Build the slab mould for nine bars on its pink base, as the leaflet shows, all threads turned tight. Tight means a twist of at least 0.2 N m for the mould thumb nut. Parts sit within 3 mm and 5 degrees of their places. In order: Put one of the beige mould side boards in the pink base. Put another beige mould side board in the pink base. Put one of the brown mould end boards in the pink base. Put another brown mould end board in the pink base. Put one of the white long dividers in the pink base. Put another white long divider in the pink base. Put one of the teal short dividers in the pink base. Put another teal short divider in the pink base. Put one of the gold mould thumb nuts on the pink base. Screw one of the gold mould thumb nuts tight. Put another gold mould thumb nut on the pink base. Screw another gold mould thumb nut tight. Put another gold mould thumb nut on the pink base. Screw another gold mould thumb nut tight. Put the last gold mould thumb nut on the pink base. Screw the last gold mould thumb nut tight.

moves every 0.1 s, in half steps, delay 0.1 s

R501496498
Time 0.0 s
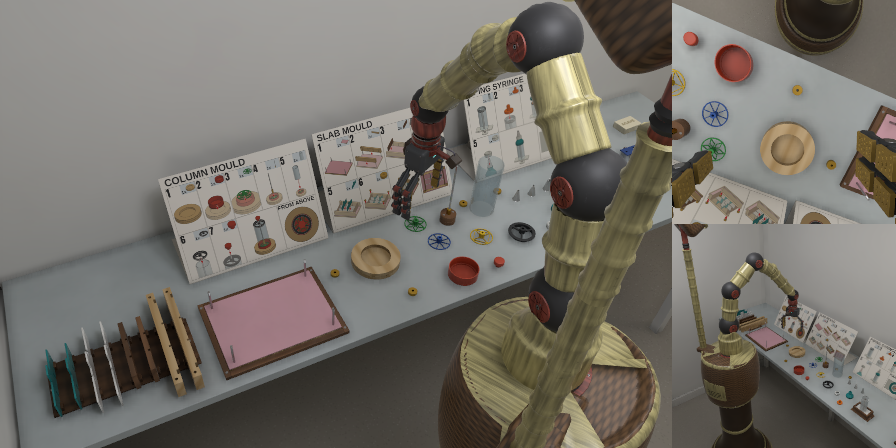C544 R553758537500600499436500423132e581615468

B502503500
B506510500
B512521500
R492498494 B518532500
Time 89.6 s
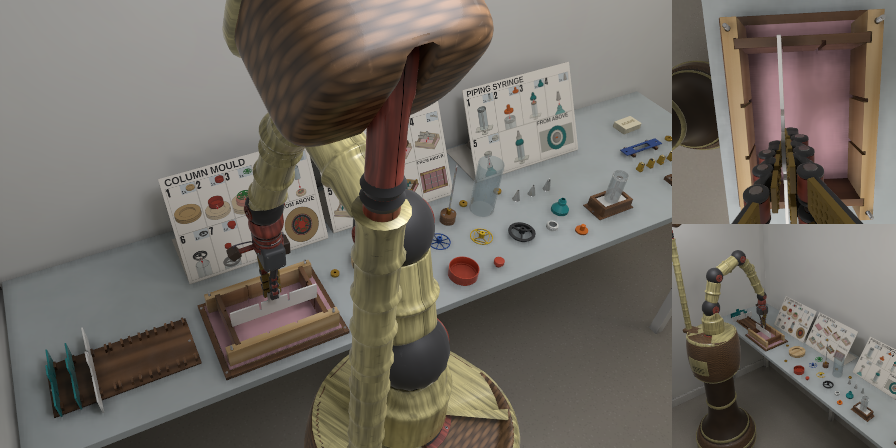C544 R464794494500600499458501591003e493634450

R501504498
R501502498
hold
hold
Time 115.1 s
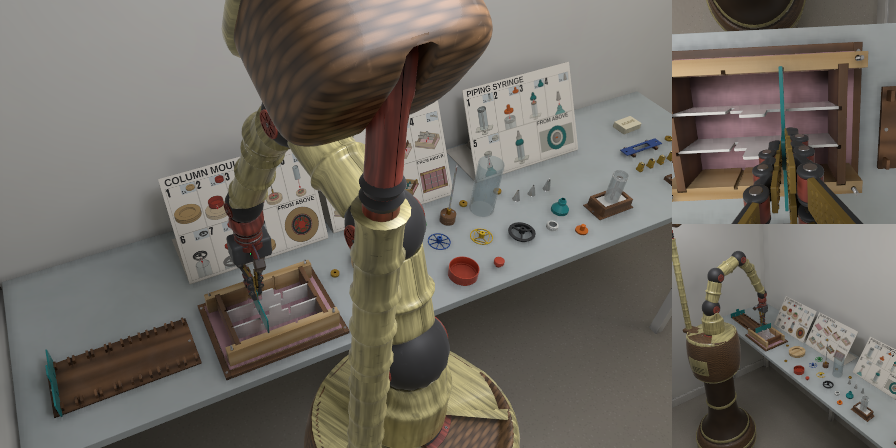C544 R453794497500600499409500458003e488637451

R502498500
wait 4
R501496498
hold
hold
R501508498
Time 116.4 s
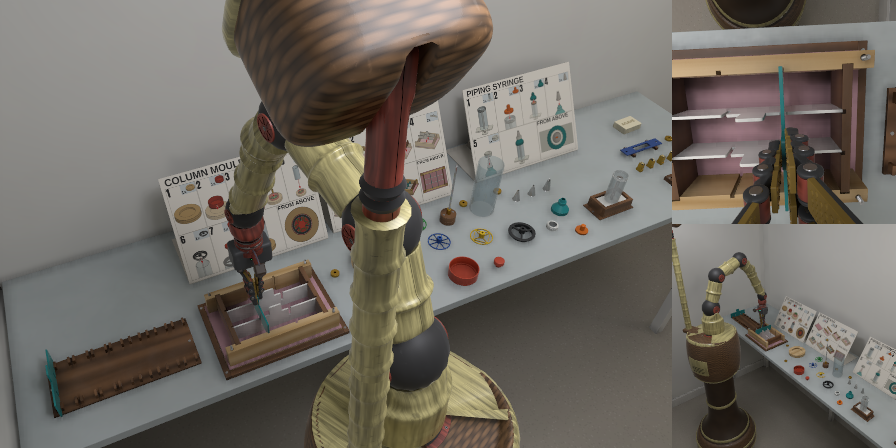C544 R453799497500600499409500458003e486639453

R501506498
R501504498
R501504498
R502504500
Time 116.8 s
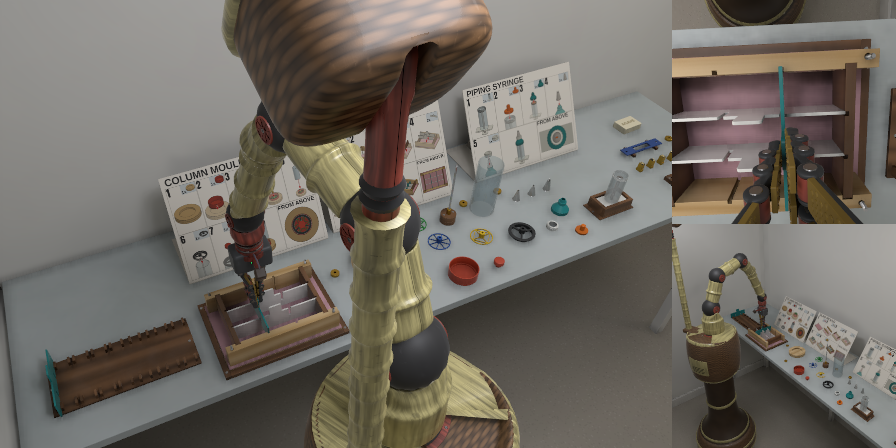C544 R453801497500600499409500458003e485641454

R502504500
hold
hold
R501496498
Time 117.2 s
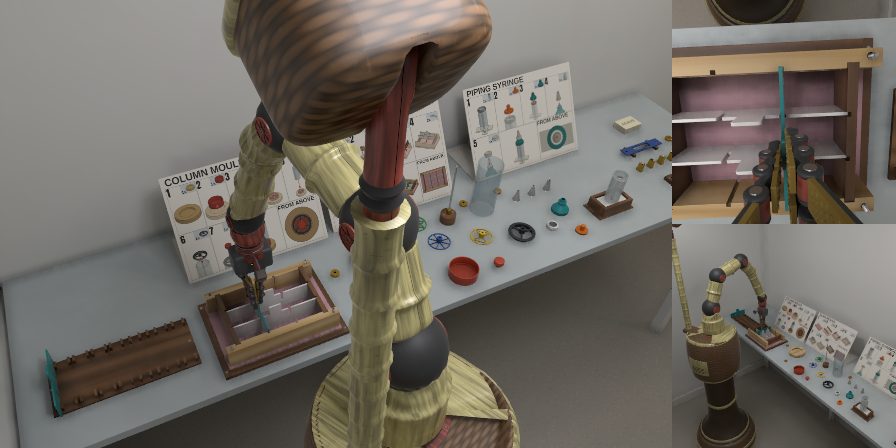C544 R453802497500600499409500458003e485642454

hold
hold
R501510498
R502522500
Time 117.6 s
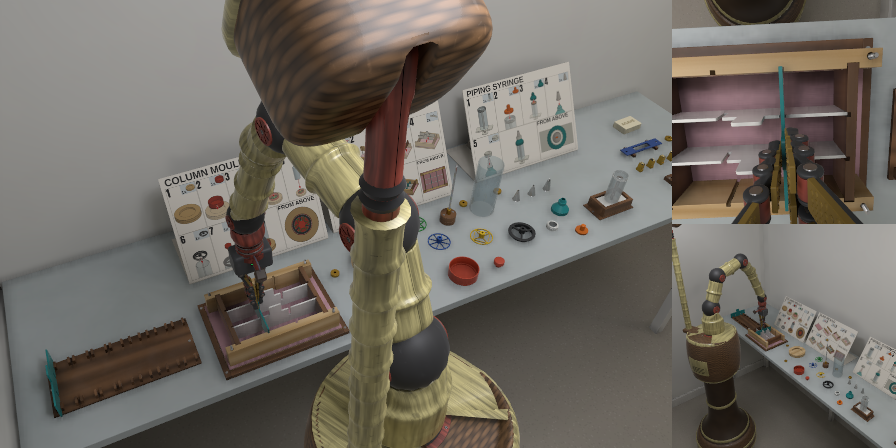C544 R453802497500600499409500458003e485642454

R502526500
R502518500
R501508498
hold
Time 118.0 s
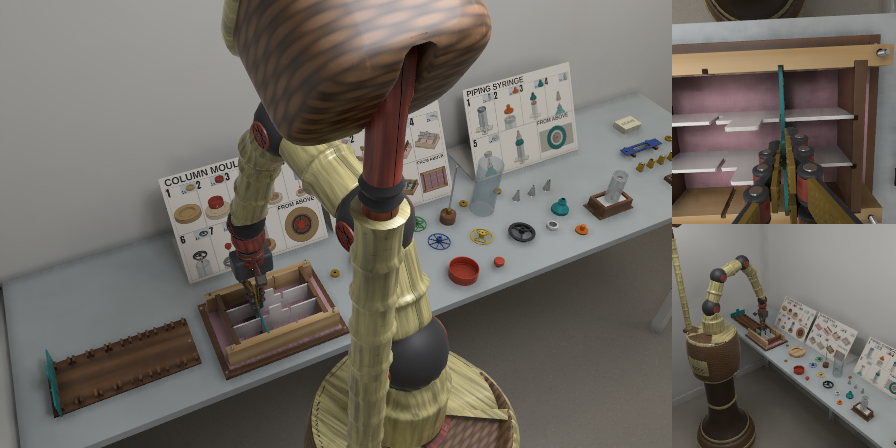C544 R453807497500600499409500458003e483645456

hold
R501500498500500500510
hold
hold
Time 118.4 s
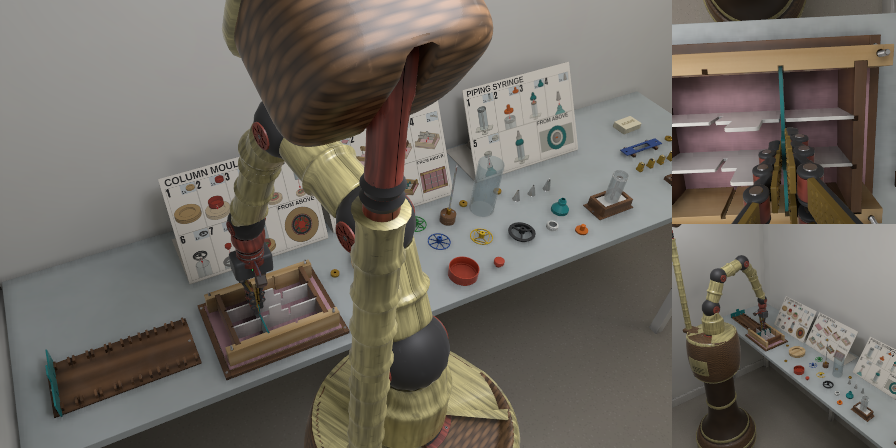C544 R453807497500600499409500458003e483646456

hold
hold
hold
hold
hold
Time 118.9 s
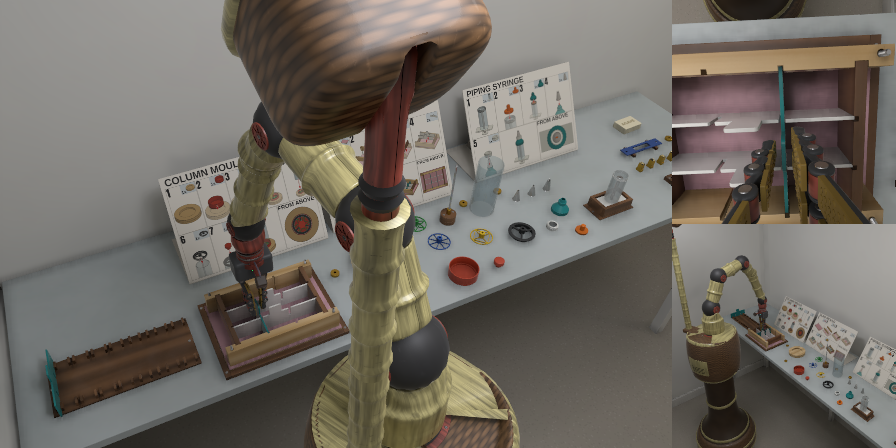C544 R453807497500600499409500458016e483646456

hold
R502472500
R497448497
R468434487
R437442469
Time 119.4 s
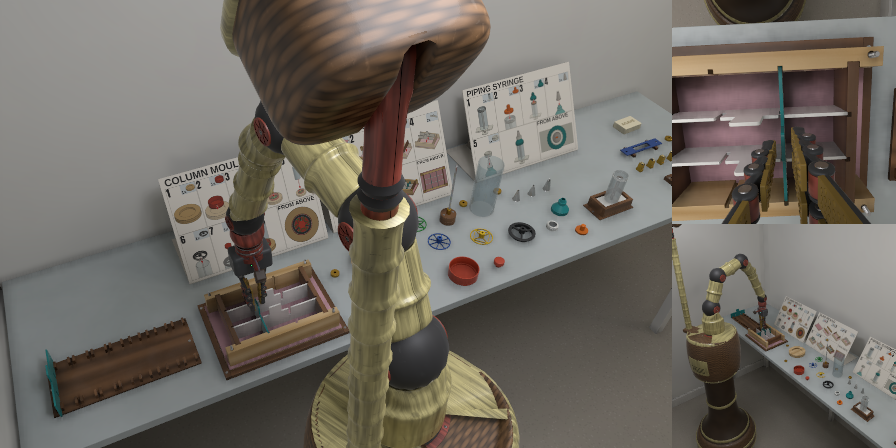C544 R451800496500600499409500458016e485641453

R402464457
R379484450
R370498446500500500500
R370498444
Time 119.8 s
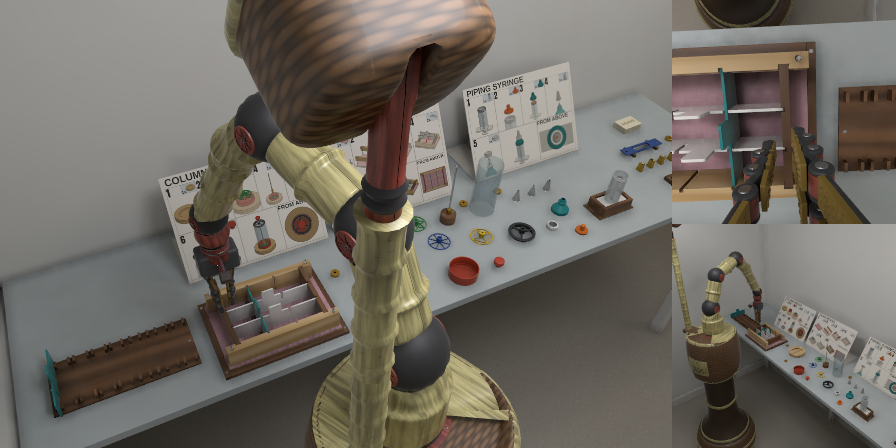C544 R429796487501600500409501458016e474641445

R374496443
R374494445
R374496445
R373496448
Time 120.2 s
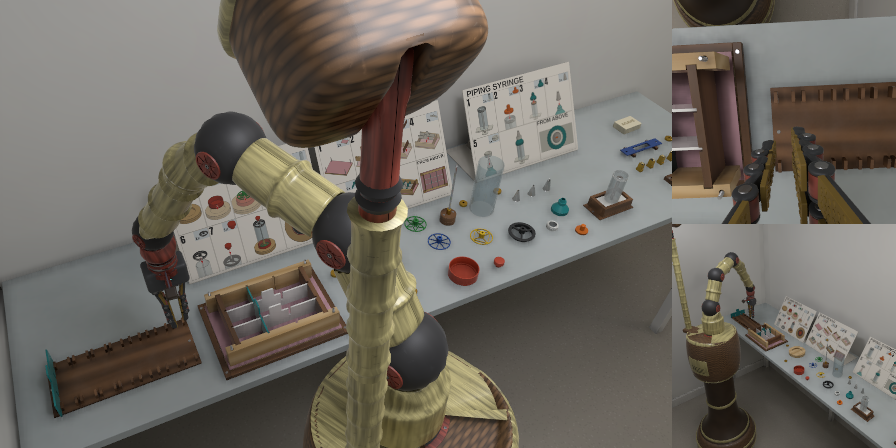C544 R406795478501600500409501458016e464645440

R373498448
R373496448
R373496448
R375496447
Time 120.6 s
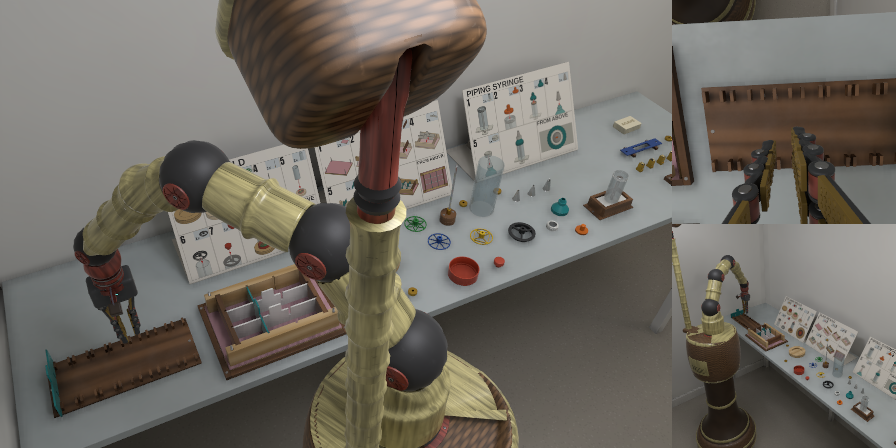C544 R376795466502600500409502458016e447656432

R375496447
R375496447
R379496448
R388500452
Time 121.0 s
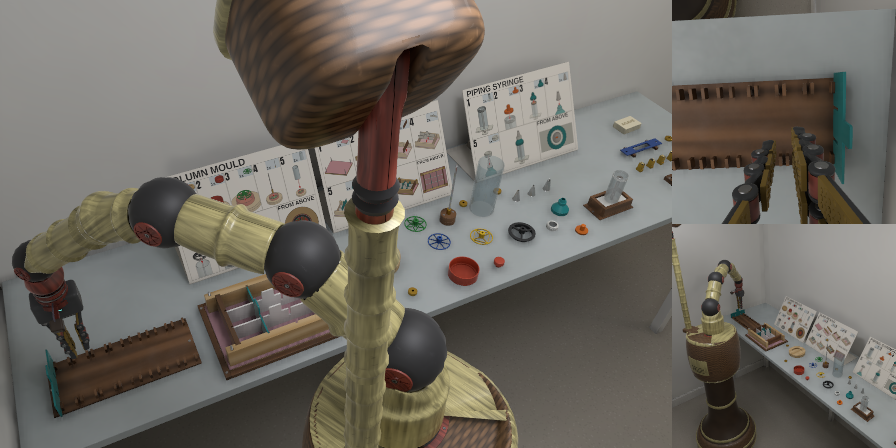C544 R354795456502600500409502458016e438665427

R416510464
R447520477
R479516490
hold
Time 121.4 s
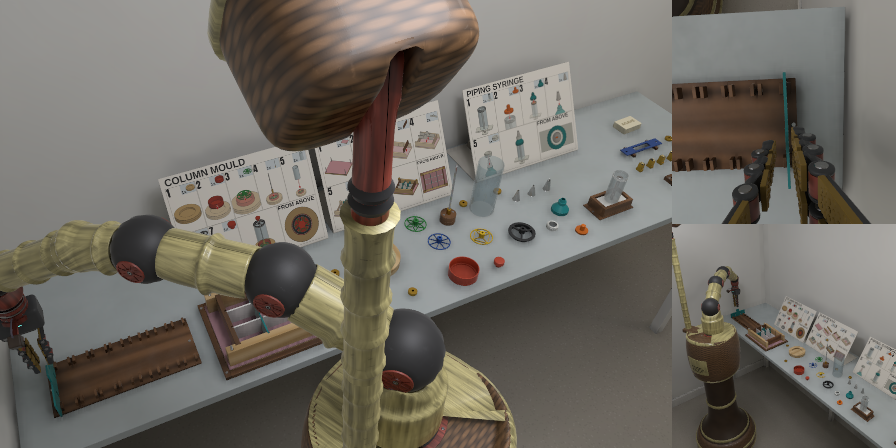C544 R338799450502600500409502458016e429681423

hold
hold
hold
hold
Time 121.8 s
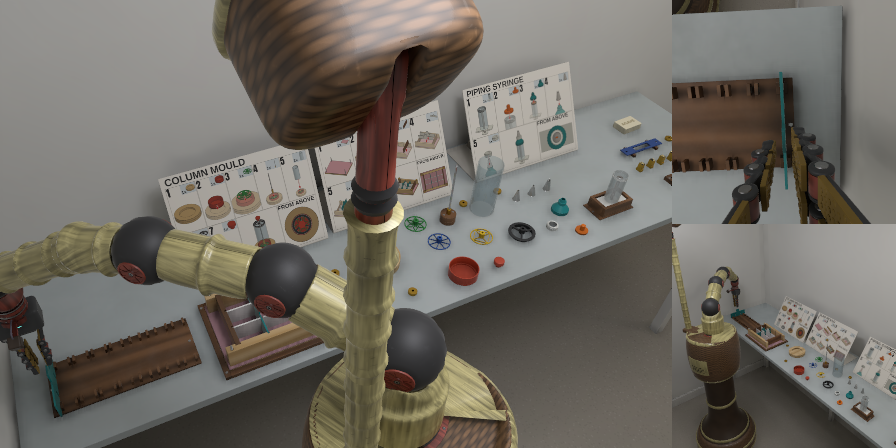C544 R338799450501600500409501458016e429682422

hold
R502496501
hold
R504496501
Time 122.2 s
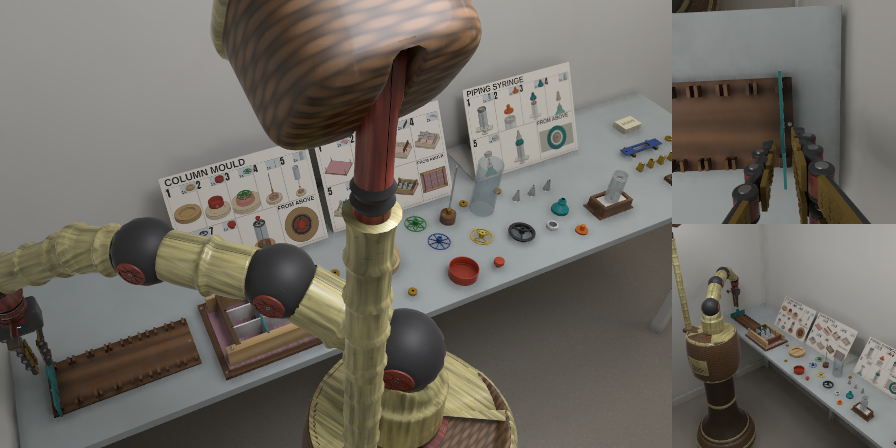C544 R337799450501600500409501458016e428682422

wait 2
R505518503
R503542505
R505558505
R502550501
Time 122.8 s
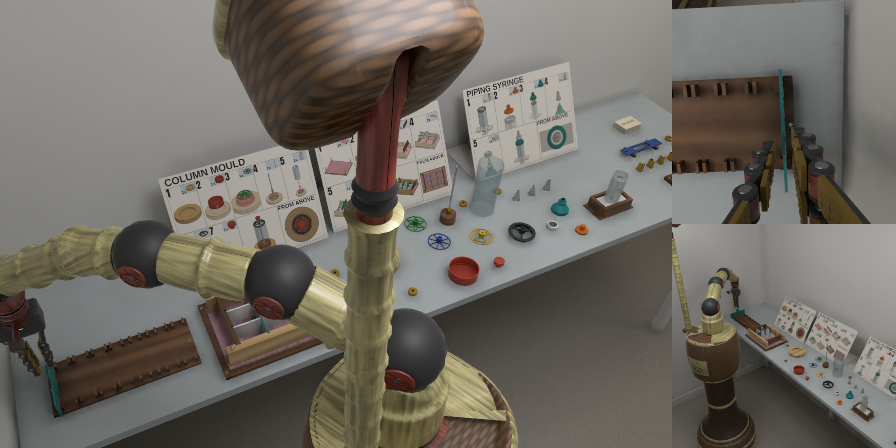C544 R337803450501600500409501458016e428686423

R504526499
R506506499
hold
hold
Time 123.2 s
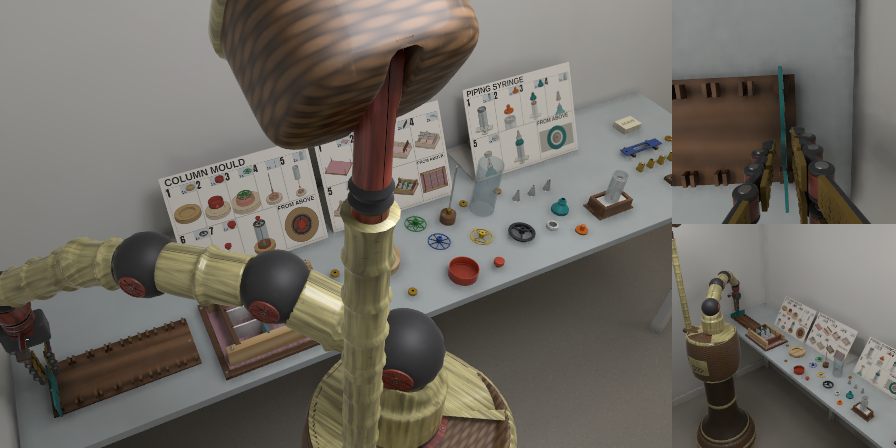C544 R337811451501600500409501458016e427691423

hold
hold
R502498500500498500484
hold
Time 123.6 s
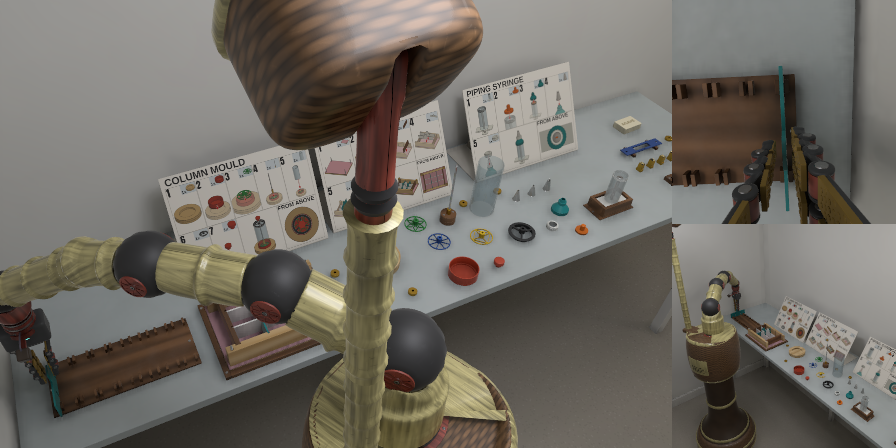C544 R337810451501600500409501458016e427691423

R504494499500500502500
hold
hold
hold
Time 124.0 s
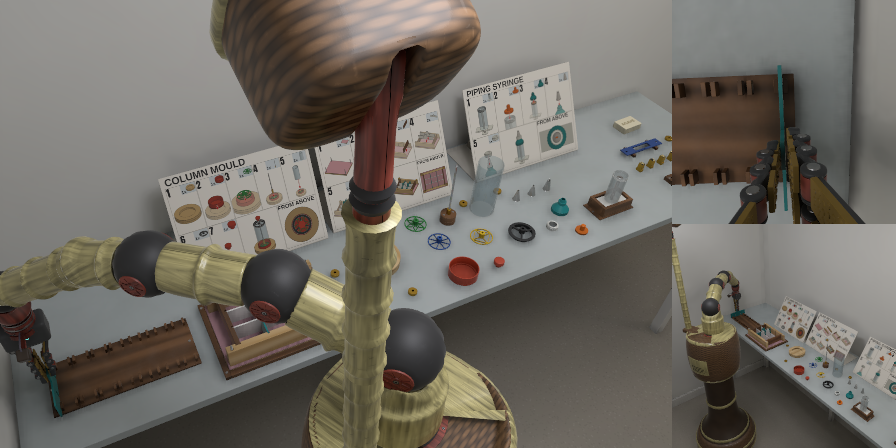C544 R337810451500600500410500457004e427690423

hold
hold
R504492499
R504472499
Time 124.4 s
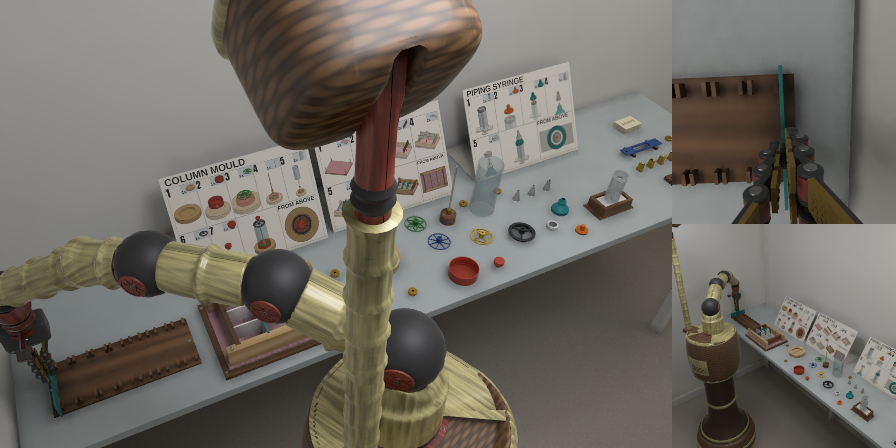C544 R337810451500600500410500457003e427690423

R504444499
R504408501
R509384502
R529378512
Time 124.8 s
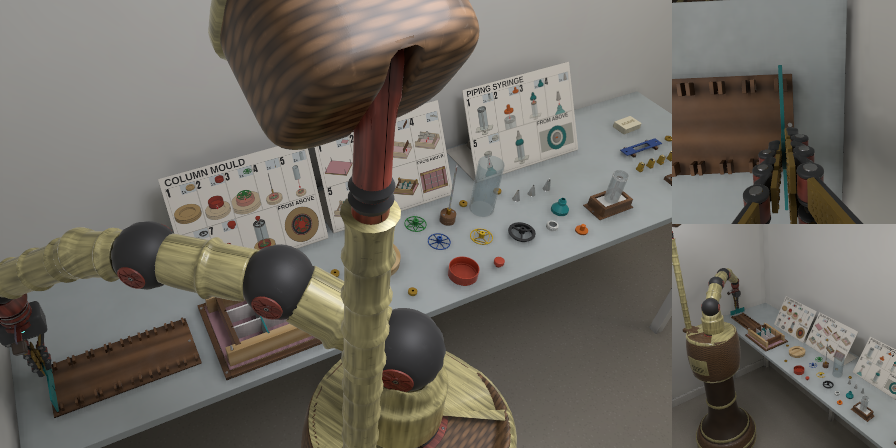C544 R337801451500600500410500457003e428683423

R558392521500500498500
R593434538
R619470550
R633496557
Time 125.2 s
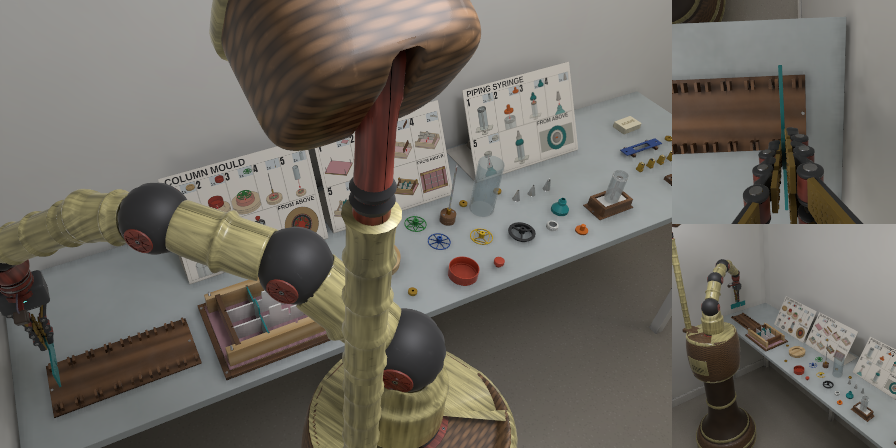C544 R346781454499600501410499457003e437662424

R632496555
R632496553
R634496553
R632496555
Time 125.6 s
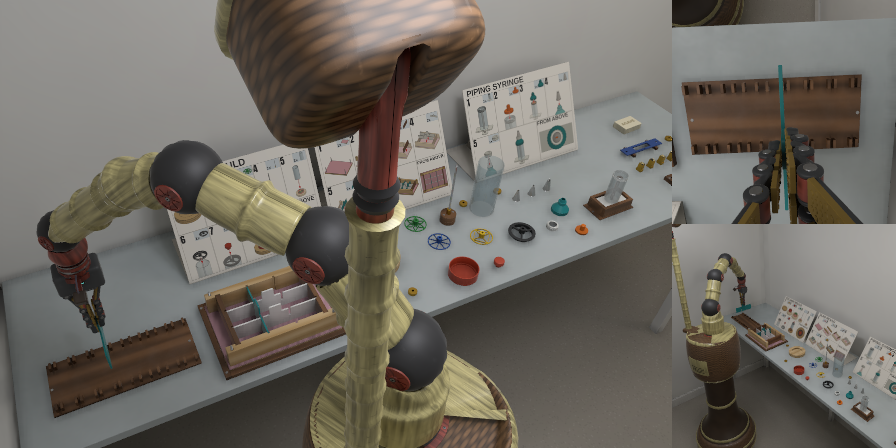C544 R372781465499600500410499457003e450648429

R632498555
R632498555
R632498555
R632496555
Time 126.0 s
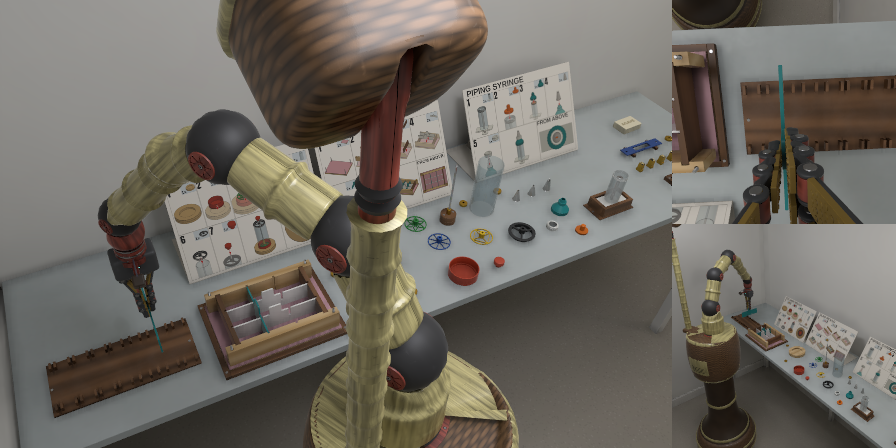C544 R402781477499600500410499457003e467637436

R632496555
R634498555
R632498555
R632498555
